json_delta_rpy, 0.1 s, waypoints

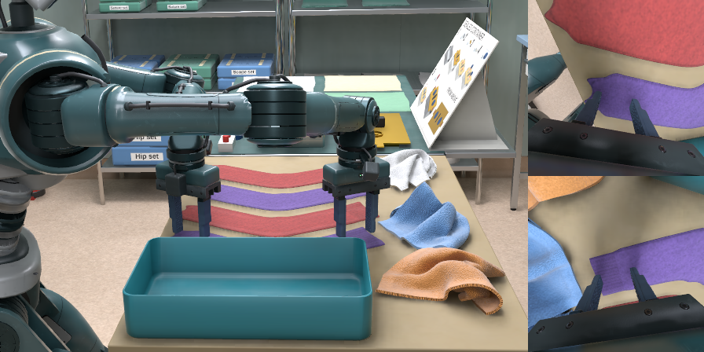R 545 -194 29, 0 0 -100, -100 -4 0, 49. L 275 -67 25, 0 0 -100, 60 -80 0, 51. Base. Camera -76 -1391 576, 33 89 -32, 93 -36 -3

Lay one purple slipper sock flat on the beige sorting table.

{"right": {"position": {"x": 0.0, "y": 0.0, "z": -4.1}, "rotation": {"roll": 0.1, "pitch": -0.1, "yaw": 0.2}}, "left": {"position": {"x": 0.0, "y": 0.0, "z": -3.6}, "rotation": {"roll": 0.2, "pitch": -0.4, "yaw": -0.3}}, "base": {"forward": 0.2, "left": -0.6, "turn_left": 0.0}}
